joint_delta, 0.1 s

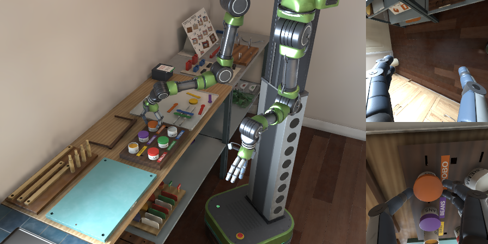R joints 7 2 87 -28 -61 -130, 510 -312 70, -2 3 -100, -66 75 4, 56, tips 0 -35 144, 12 39 146, -12 37 146. L joints 26 -17 121 5 -109 6, 385 358 166, 50 24 -83, -69 -46 -55, 126, tips 0 75 145, 12 -74 147, -12 -74 147. Torso joints 816. Base. Camera 1135 1395 1305, -36 -75 -56, -90 43 0

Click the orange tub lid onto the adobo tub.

R500500500500501501506t500495501i500500500m500502500 L500500500500500500500 B500500500
